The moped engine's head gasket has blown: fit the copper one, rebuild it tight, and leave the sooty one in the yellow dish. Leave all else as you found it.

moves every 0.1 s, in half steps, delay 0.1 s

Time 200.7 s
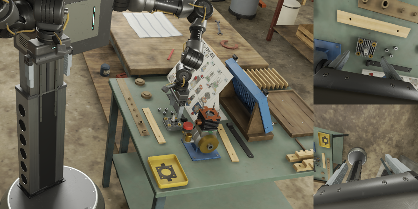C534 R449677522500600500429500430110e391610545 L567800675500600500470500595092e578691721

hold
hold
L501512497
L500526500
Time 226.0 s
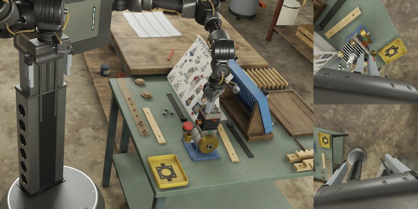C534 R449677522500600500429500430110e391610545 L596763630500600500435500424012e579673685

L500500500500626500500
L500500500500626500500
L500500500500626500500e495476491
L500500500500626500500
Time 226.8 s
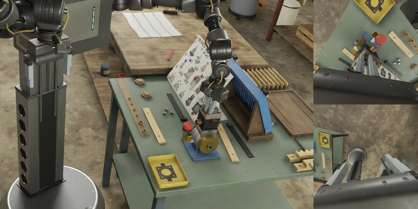C534 R449677522500600500429500430110e391610545 L596763630500600500445500584012e578666682

L500500500500626500500
L500500500500626500500e501504502
L500500500500626500500
L500500500500626500500e500502500
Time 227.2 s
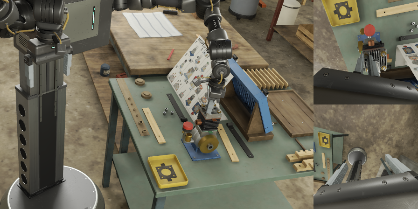C534 R449677522500600500429500430110e391610545 L595763630500600500518500598012e578666682

L500500500500628500500e500502500
L500500500500628500500e501504502
L500500500500626500500
L500500500500626500500e500498500
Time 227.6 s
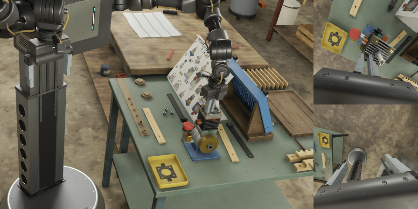C534 R449677522500600500429500430110e391610545 L596763630500600500587500549012e578666682

L500500500500628500500e500502500
L499500498500628500500
L499500498500626500500e501504502
L499500498500618500500
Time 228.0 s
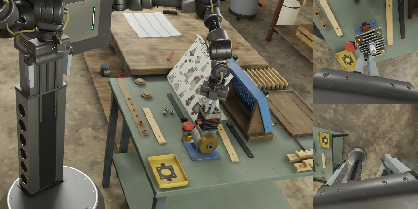C534 R449677522500600500429500430110e391610545 L596763630500600500594500465012e578666682

L499500498500576500500
L499500498500532500500
hold
hold
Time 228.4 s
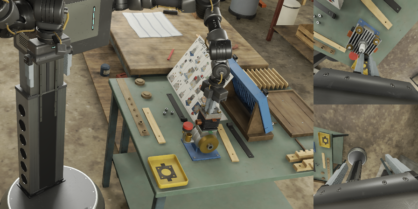C534 R449677522500600500429500430110e391610545 L596763630500600500561500421012e578666682

L500500500500500500510
L500500500500500500509
hold
hold
L500500500500492500500
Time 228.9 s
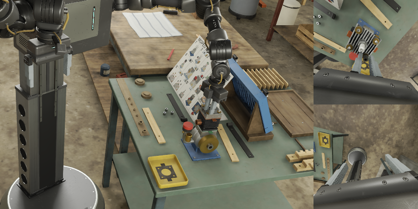C534 R449677522500600500429500430110e391610545 L596763630500600500560500420022e578666682

L498500501500452500500
L498500501500406500500
L500500500500378500500
L500500500500374500500
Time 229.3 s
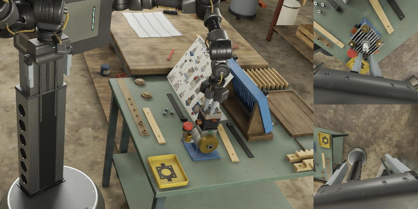C534 R449677522500600500429500430110e391610545 L596763630500600500582500442021e578667682

L500500500500376500500
L498500501500374500500e502514504
L500498500500372500500e501506502
L500498500500372500500e500504500
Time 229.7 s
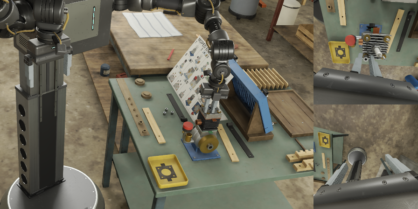C534 R449677522500600500429500430110e391610545 L596763630500600500597500525021e579672684

L500500500500372500500e500502500
L500500500500374500500e500500500
L500500500500374500500e499496498
L500500500500374500500e500500500
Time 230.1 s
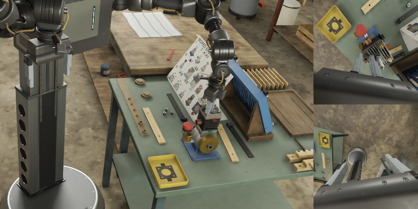C534 R449677522500600500429500430110e390609545 L596763630500600500543500590021e579672684

L498500501500374500500e499496498
L498498501500372500500
L498500501500372500500e499500503
L500500500500374500500
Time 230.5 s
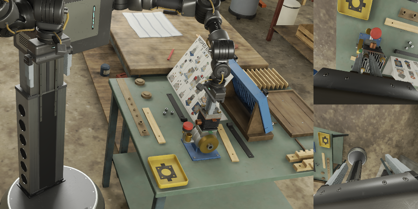C534 R449677522500600500429500430110e390609545 L596763630500600500458500591021e579672684

L502500499500374500500e499492498
L500498500500372500500
L500500500500374500500e499494498
L499502503501374502500
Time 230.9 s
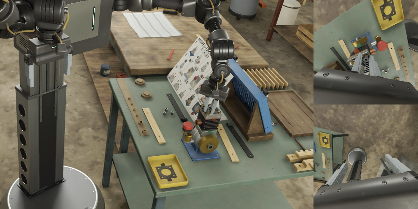C534 R449677522500600500429500430110e391609545 L596763630500600499403500526021e579672684

L500498500501374502500e499492498
L501498502500372500500
L500500500500374500500e501502502
L499502503500382500479e501506502
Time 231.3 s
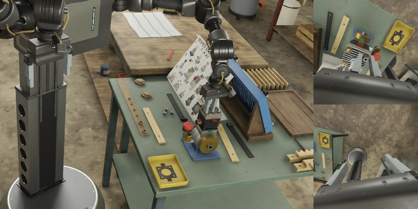C534 R449677522500600500429500430110e391610546 L596763630500600500418500443021e579672684

L500500500500424500500
L499500498500468500500
L500500500
L500500500500508500500
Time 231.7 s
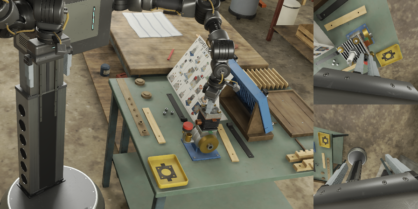C534 R449677522500600500429500430110e391610545 L596763630500600500461500408012e579672684

L500500500500548500500
L500500500500594500500e497480495
L500500500500620500500
L500500500500626500500
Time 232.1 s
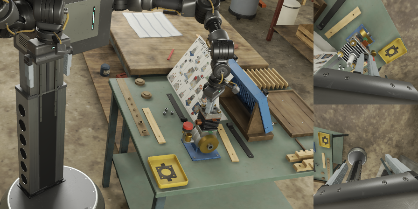C534 R449677522500600500429500430110e391610545 L596763630500600500435500424012e579671684

L500500500500626500500e495476491
L500500500500626500500
L500500500500626500500e497488495
L500500500500626500500e501504502
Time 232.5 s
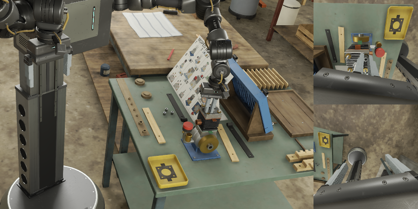C534 R449677522500600500429500430110e391610545 L596763630500600500400500501012e578666682

L500500500500626500500
L500500500500628500500e501504502
L500500500500626500500
L500500500500624500500e501504502
